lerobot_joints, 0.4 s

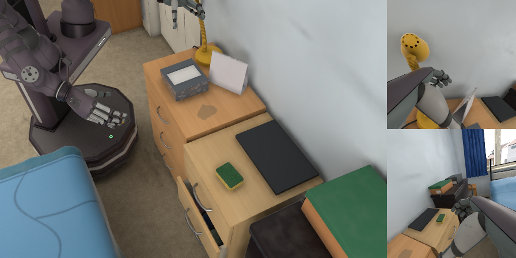R joints 36 -2 -1 119 87 28 -63, 535 -374 280, 55 56 -61, 76 -64 11, 114, tips 15 -24 137, 21 109 141, 4 109 141, -13 110 136, -28 111 118. L joints -1 11 2 138 12 -39 37, 590 200 237, 63 -57 -52, -71 -69 -10, 114, tips 15 24 137, 21 -109 141, 4 -109 141, -13 -110 136, -28 -111 118. Torso joints 409. Camera 1047 -1048 1169, -20 59 -78, 94 33 0
{"right_j1.pos": 35.7, "right_j2.pos": -2.0, "right_j3.pos": -0.6, "right_j4.pos": 119.0, "right_j5.pos": 87.3, "right_j6.pos": 28.0, "right_j7.pos": -63.5, "right_grip.pos": 100, "right_thumb_x.pos": 15.1, "right_thumb_y.pos": -24.4, "right_thumb_z.pos": 137.4, "right_index_x.pos": 21.1, "right_index_y.pos": 109.2, "right_index_z.pos": 140.6, "right_middle_x.pos": 3.9, "right_middle_y.pos": 109.5, "right_middle_z.pos": 140.5, "right_ring_x.pos": -12.6, "right_ring_y.pos": 110.0, "right_ring_z.pos": 135.9, "right_little_x.pos": -28.1, "right_little_y.pos": 111.1, "right_little_z.pos": 118.2, "left_j1.pos": -0.6, "left_j2.pos": 10.5, "left_j3.pos": 1.9, "left_j4.pos": 138.4, "left_j5.pos": 11.7, "left_j6.pos": -38.9, "left_j7.pos": 36.8, "left_grip.pos": 100, "left_thumb_x.pos": 15.0, "left_thumb_y.pos": 24.4, "left_thumb_z.pos": 137.4, "left_index_x.pos": 21.1, "left_index_y.pos": -109.3, "left_index_z.pos": 140.6, "left_middle_x.pos": 4.0, "left_middle_y.pos": -109.3, "left_middle_z.pos": 140.5, "left_ring_x.pos": -12.6, "left_ring_y.pos": -110.0, "left_ring_z.pos": 135.9, "left_little_x.pos": -28.0, "left_little_y.pos": -111.1, "left_little_z.pos": 118.1, "t1.pos": 409.4}

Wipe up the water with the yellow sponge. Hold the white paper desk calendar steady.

{"right_j1.pos": 35.4, "right_j2.pos": 0.7, "right_j3.pos": -0.4, "right_j4.pos": 117.7, "right_j5.pos": 91.2, "right_j6.pos": 27.1, "right_j7.pos": -67.4, "right_grip.pos": 100, "right_thumb_x.pos": 15.1, "right_thumb_y.pos": -24.4, "right_thumb_z.pos": 137.4, "right_index_x.pos": 21.1, "right_index_y.pos": 109.2, "right_index_z.pos": 140.6, "right_middle_x.pos": 3.9, "right_middle_y.pos": 109.5, "right_middle_z.pos": 140.5, "right_ring_x.pos": -12.6, "right_ring_y.pos": 110.0, "right_ring_z.pos": 135.9, "right_little_x.pos": -28.1, "right_little_y.pos": 111.1, "right_little_z.pos": 118.2, "left_j1.pos": -2.6, "left_j2.pos": 12.0, "left_j3.pos": 1.4, "left_j4.pos": 135.2, "left_j5.pos": 17.9, "left_j6.pos": -36.9, "left_j7.pos": 32.5, "left_grip.pos": 83, "left_thumb_x.pos": 15.0, "left_thumb_y.pos": 12.1, "left_thumb_z.pos": 139.5, "left_index_x.pos": 21.1, "left_index_y.pos": -97.3, "left_index_z.pos": 140.6, "left_middle_x.pos": 4.0, "left_middle_y.pos": -97.3, "left_middle_z.pos": 140.5, "left_ring_x.pos": -12.6, "left_ring_y.pos": -98.0, "left_ring_z.pos": 135.9, "left_little_x.pos": -28.0, "left_little_y.pos": -99.5, "left_little_z.pos": 120.4, "t1.pos": 409.4}
